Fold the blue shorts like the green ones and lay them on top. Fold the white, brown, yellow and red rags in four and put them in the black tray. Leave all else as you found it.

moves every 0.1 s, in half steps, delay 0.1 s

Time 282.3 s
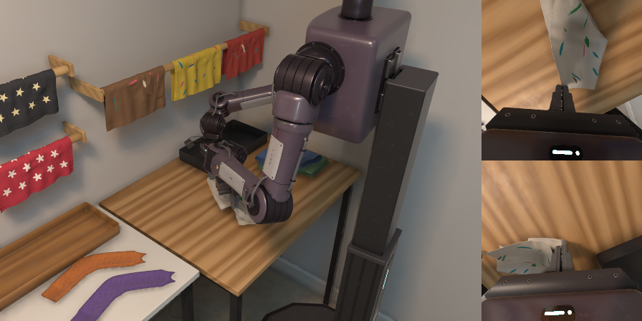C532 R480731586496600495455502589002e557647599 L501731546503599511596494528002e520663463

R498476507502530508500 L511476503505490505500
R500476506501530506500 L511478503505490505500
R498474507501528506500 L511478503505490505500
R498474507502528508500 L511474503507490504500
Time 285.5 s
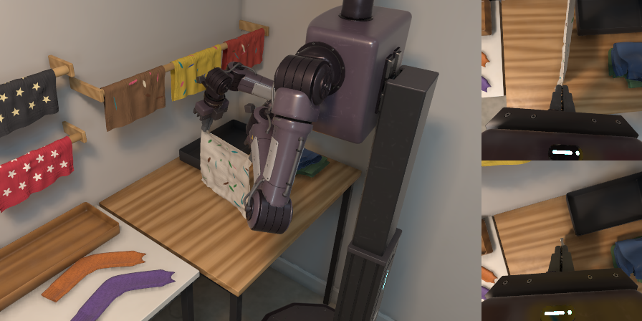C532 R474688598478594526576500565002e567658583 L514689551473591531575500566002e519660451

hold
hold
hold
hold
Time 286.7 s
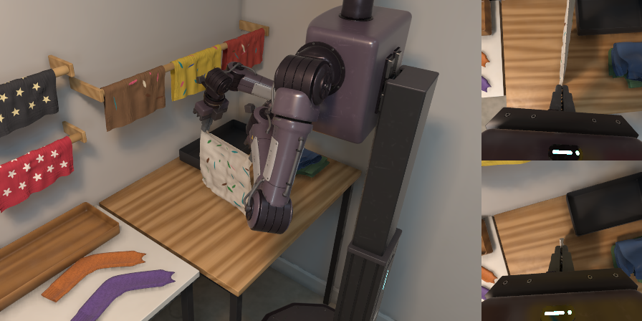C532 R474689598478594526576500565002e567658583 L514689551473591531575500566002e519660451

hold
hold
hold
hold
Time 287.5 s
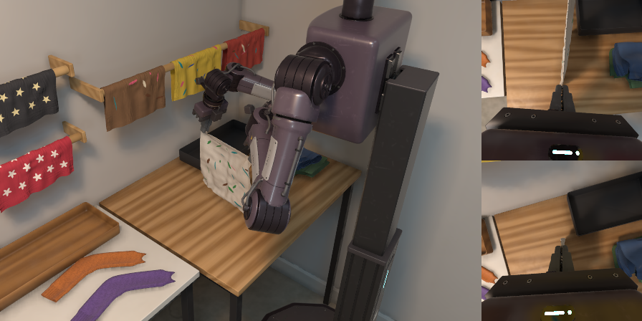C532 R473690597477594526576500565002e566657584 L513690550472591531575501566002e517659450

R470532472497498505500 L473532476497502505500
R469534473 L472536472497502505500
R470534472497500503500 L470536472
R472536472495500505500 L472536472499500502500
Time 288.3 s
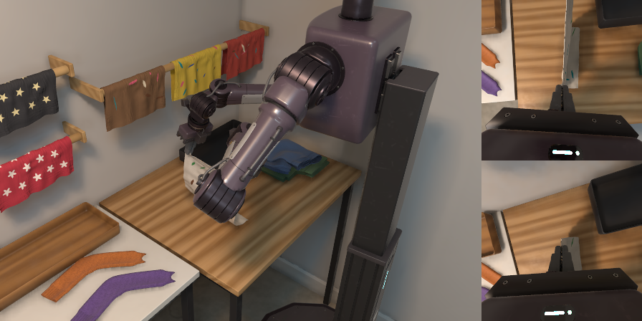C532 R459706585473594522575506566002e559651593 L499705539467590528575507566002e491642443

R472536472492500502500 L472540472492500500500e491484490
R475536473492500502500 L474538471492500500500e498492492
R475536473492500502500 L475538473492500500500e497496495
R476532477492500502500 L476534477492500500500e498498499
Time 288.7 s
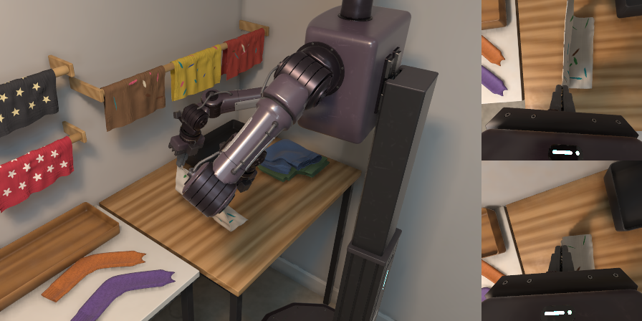C532 R452715579472595517575510565002e553647590 L492714533467592522575511565002e486636441

R479526481494498501500 L478530479494498500500
R486520485496498501500 L486522485496498499500
R493512489496500501500 L493514489496500501500
R499504496 L499506496
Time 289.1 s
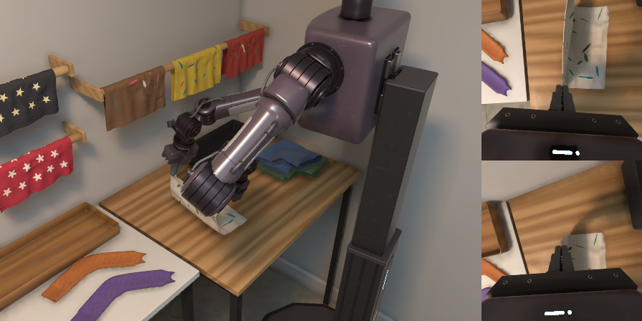C532 R447721575472595513574513566002e547644586 L487721529468593518574513565002e486635440

hold
hold
hold
hold
hold
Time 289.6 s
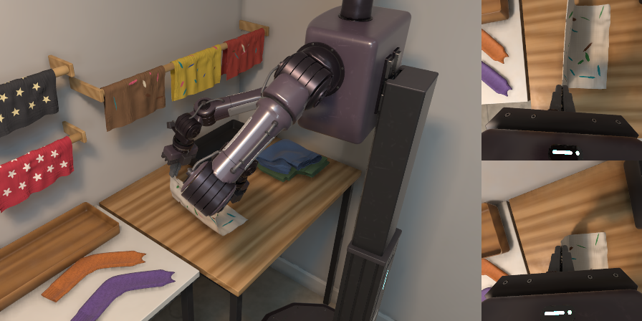C532 R447721575472595512575514565002e546644585 L487721528467593518575514565002e486635440

hold
hold
hold
R505502505498498500500 L510502508496498501500
R509506510494496501500 L518506516494496500500
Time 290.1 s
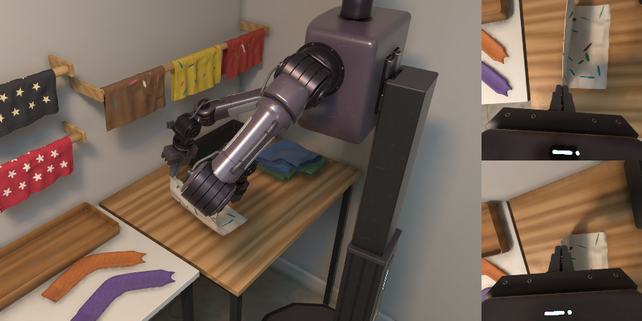C532 R447721574472595512574514565002e546644585 L487721528467593517574514565002e486635440

R515512517490494502500 L525512525490492500500
R517516520488492503500 L528516530488490503500
R521524526488494503500e511502520 L532522529488494503500
R523528525491496504500e513504519 L530528528488496503500
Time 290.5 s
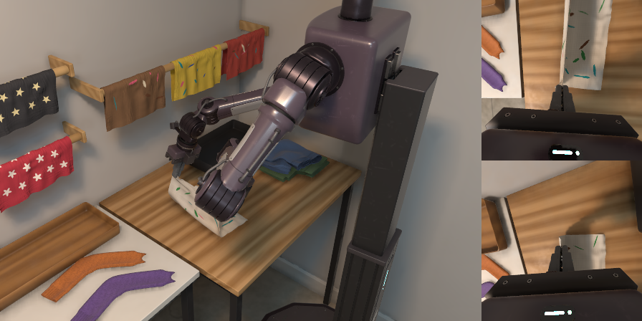C532 R449725578470595504571520568002e549645588 L492725534466594508571520568002e492646448

R527532524491498504500e519508518 L525534525491498504500
R527534524491500504500 L524536523491500504500
R525534527489500507500 L525534525489498505500
R527534526489500507500 L527534526489498505500
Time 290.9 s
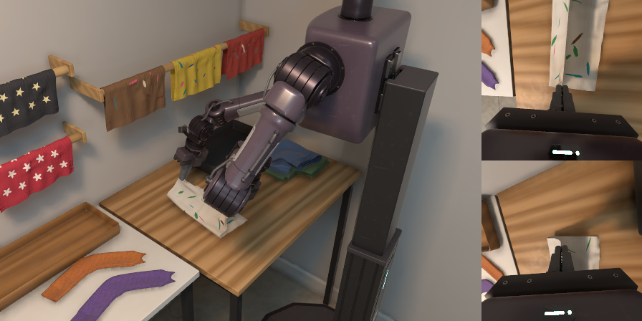C532 R454732584467594497569527567002e554647593 L498732540463593500569527567002e495652459

R528532528489498507500 L527532526489498505500
R527530526489498507500 L525530527489500505500
R527530526489498505500 L525532525489498505500
R524530523487498505500 L524532523489498505500
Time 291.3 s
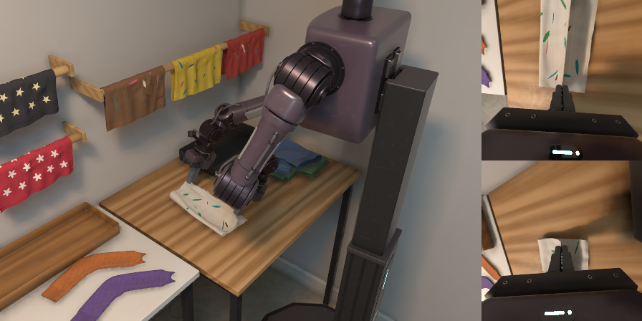C532 R460740590462592489567536565002e559650596 L503740546460591492567535565002e500657471

R524528521489498505500 L524528521489498505500
R522524515491498504500 L521524518491498504500
R517518510495500503500 L515518513492498502500
R512512507496500501500 L510512508
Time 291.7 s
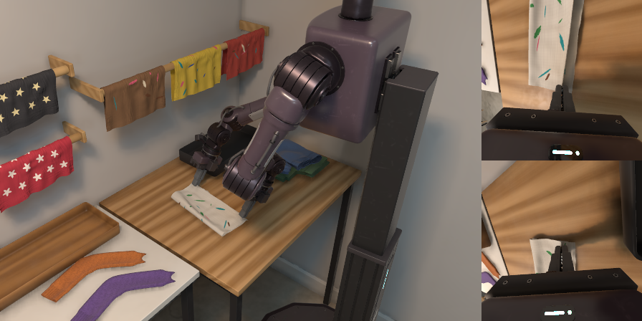C532 R465746595460589481565543563002e560650597 L508746550457589484565543563002e506659483

R507504502 L507504502498500500500
hold
hold
hold
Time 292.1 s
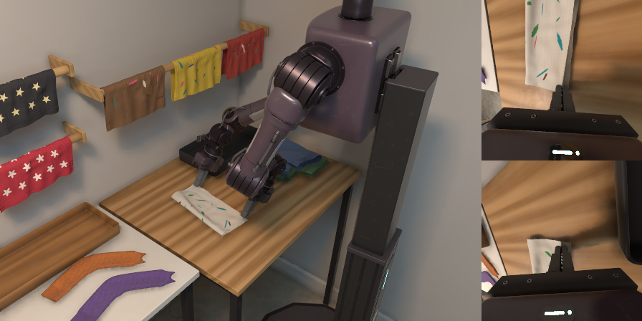C532 R466748595460589480565544562002e560650597 L509747551457588482565544562002e508659486

L501500498
hold
L501500496
hold
L501500498
hold
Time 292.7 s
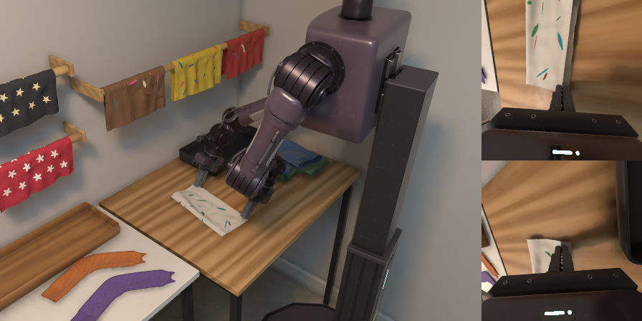C532 R465748595460589480565544563002e560650597 L509748551457589482565544562002e507659486

L500500498
hold
R504498501 L502500500
R507498504 L507498502
R510498506500500502512 L510498506500500500513
R509498504 L510498506
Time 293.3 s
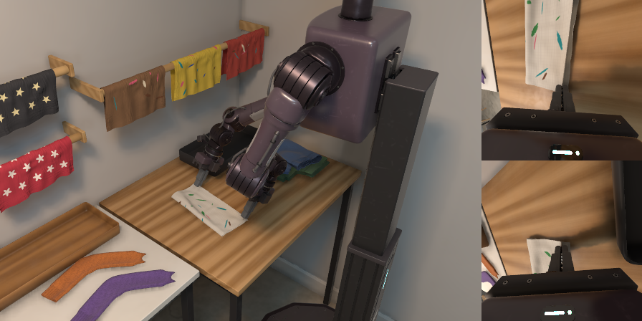C532 R466748596459589480565544563002e561650598 L509748551457589482565544562002e508659486

R509496504500500500518 L507498504500500500519
R508494506 L508496506
R507492504500500500511 L508494506500500500508
R507490502 L507492504
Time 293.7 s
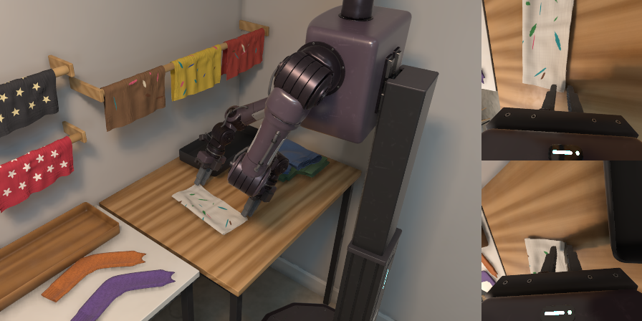C532 R468747598459589480565544563024e563650599 L511747553457589482565544562024e509660488

R507484502 L504484501
R507474502 L502474501
R504464499 L502466500
R501456496 L501458496
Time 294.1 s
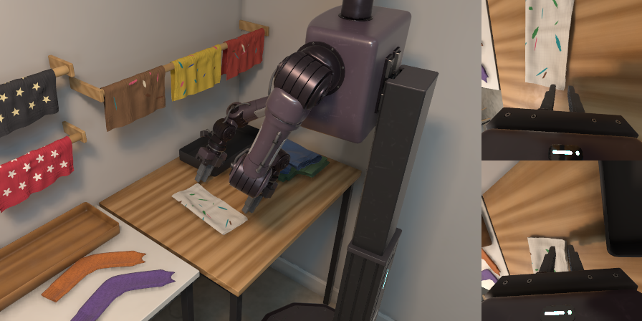C532 R469743598459589480565544563024e566651601 L512743554457589482565544562024e510660487

R500460494500496500500 L496460493500504500500
R509474494504490499500 L493474487501510498500
R516484490508484498500 L489484482501516496500
R521484485510476498500 L485484479501524496500
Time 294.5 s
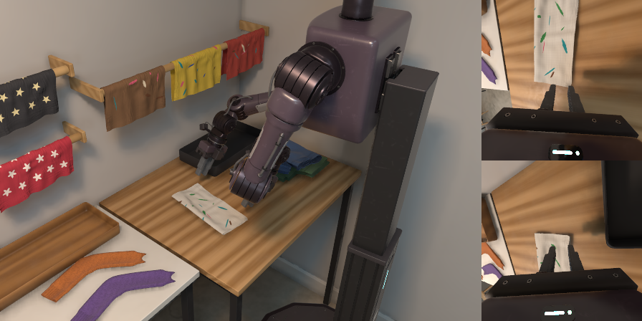C532 R470736598461590480561542567024e570652603 L510736552458589485569543559024e509661482

R525482484512472497500e505490519 L482482476500528494500
R526482481512470499500 L481484474502530493500
R528484481512470499500 L482486476502530493500
R530486478512470497500 L482488476500530494500e462480472
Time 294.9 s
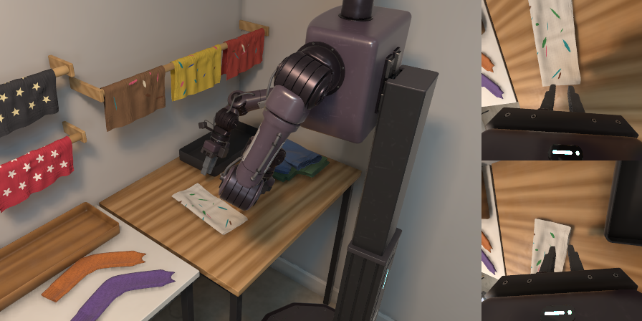C532 R475732594466592480546535582024e572651607 L506733547460591495582538543024e503658472

R532490478512470497500 L484492475500530494500e457474478
R529496476512472497500 L484496477500528494500e451466477
R531498476512472497500 L482498478502528493500e445458479
R534498471512470497500 L480500476502530491500
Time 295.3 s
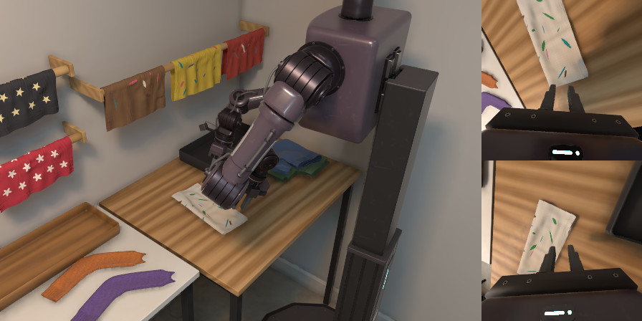C532 R481731589473594482527526593024e574650609 L502731542464593505591534523024e494652466

R535500467512470497500 L477500475500530492500
R535500465512472499500 L477500475500528494500
R536502464512472499500 L479500474502528493500
R538502462512470497500 L480502476502530493500
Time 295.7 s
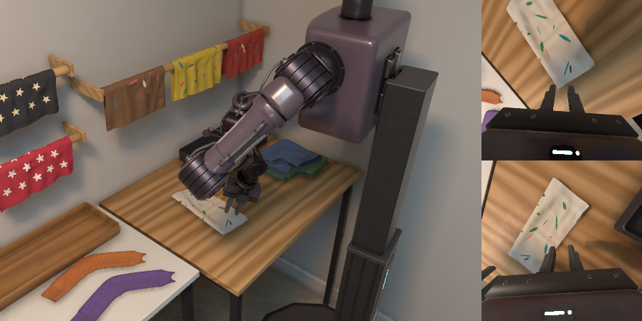C532 R489731582478596485505517598024e577650610 L497731537472595513596528502024e482642461

R536500462512470497500 L478502479502530493500
R535502460512472497500 L479502481500530492500
R535504460512472497500 L482504484500530492500
R534502461512470497500 L486504487502530493500e485470487
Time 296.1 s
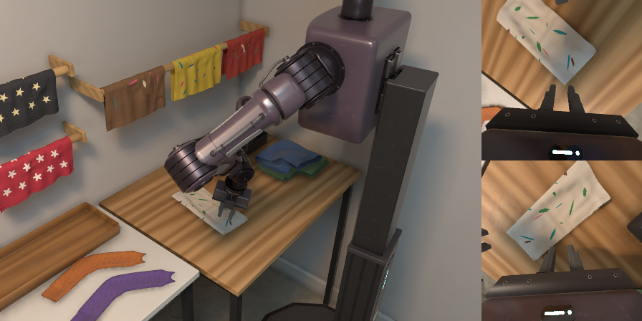C532 R496732573483598490483508598024e578651610 L492732532481596519595523480024e475632454

R532502463512470499500 L491504490502530493500
R530504464512472499500 L495504495500530494500
R528508464512472497500 L498508499500528494500
R525512461512470497500 L500512502502528493500
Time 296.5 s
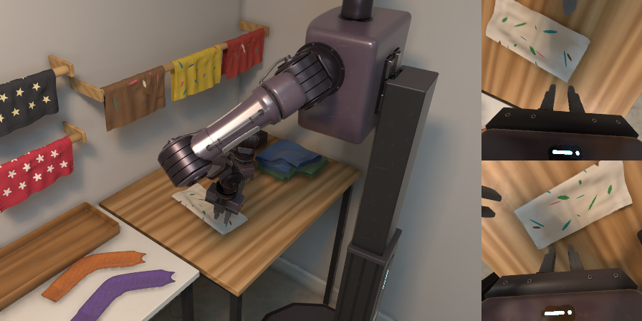C532 R503733565486599495462499592024e578651609 L490733531491597523589518458024e473626452

R523518461512470497500 L500518502502530493500
R519524460512472497500 L503522503500530494500
R516526463512474499500 L505524505500528494500
R514524466510476500500 L506524507500524494500
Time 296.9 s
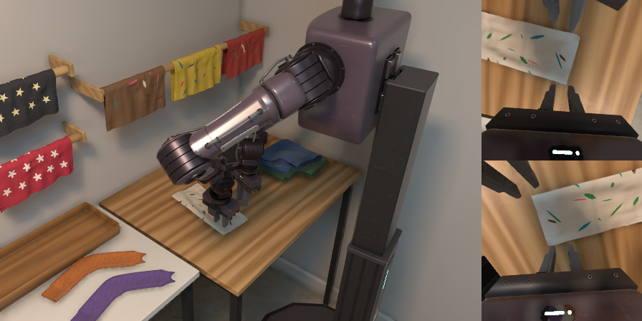C532 R507738556489599502442492581024e574652605 L490738531502597525578514439024e472626453

R512518472508480498500 L506520507501520496500
R510514481506486499500 L508514506501514498500
R505508488502492500500 L505508505501508498500
R503502497500496500500
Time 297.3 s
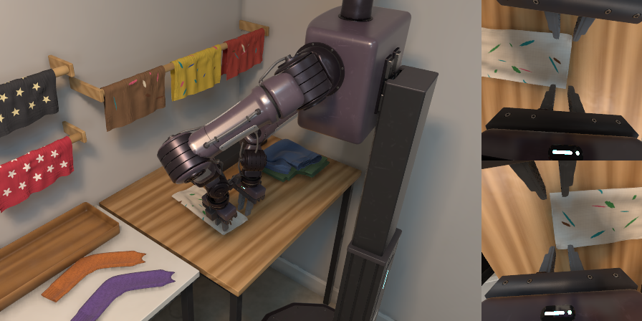C532 R509742551489599506431488572024e570653601 L491742533509596526570512430024e472627457

hold
hold
R504500499 L502498500
hold
hold
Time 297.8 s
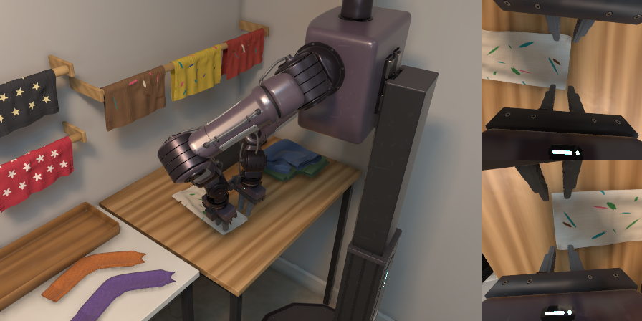C532 R509742550489599506431489571024e569653601 L491742533509596526569512429024e472628457

L502496501
R502498501
L502498501
hold
hold
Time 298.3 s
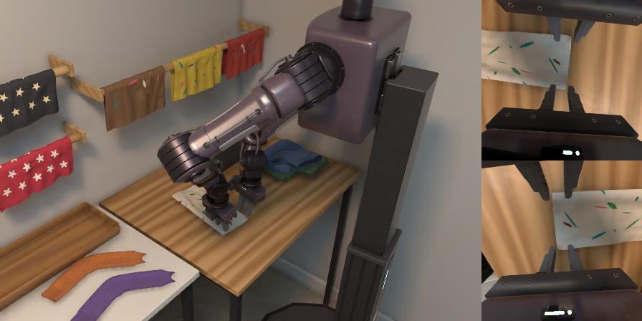C532 R509742550489599506431489571024e570653601 L491742533509596526569512429024e472628457

R502506501 L505504503
R505518505 L508514506
R505528505 L508518508
R505532505 L508518506
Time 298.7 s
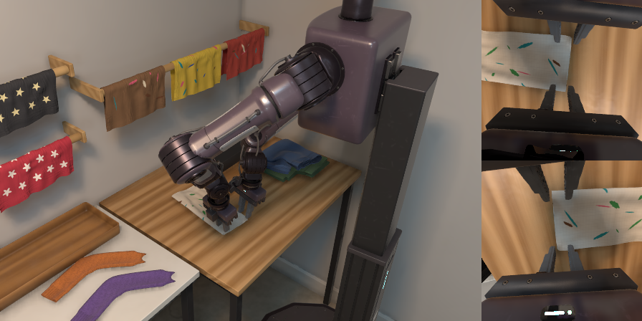C532 R509745551489599506431489571024e569653601 L491744534509596526569512429024e472629458

R505528503 L505514503
L502508500
R502500500 L502504500
L504504501
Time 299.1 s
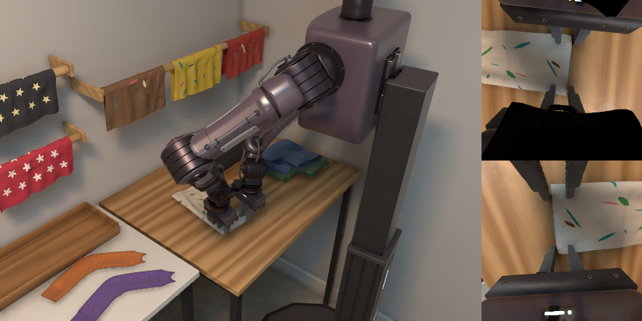C532 R510750551489599505430489571024e569653600 L492747534509596526569512429024e473631460

R502500501 L504504501
R502502501
L502502500
R502500500 L502502500
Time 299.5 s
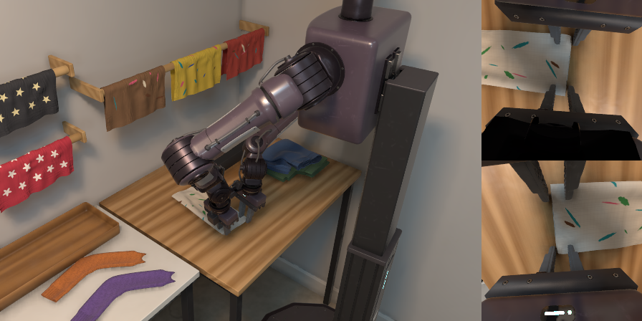C532 R510750551489599506431489571024e569653600 L492748534509596526569512429024e473631460

R502502500 L502504500
L502504500
R502500501500500500495 L502504501498500500495
R502502501 L500504502
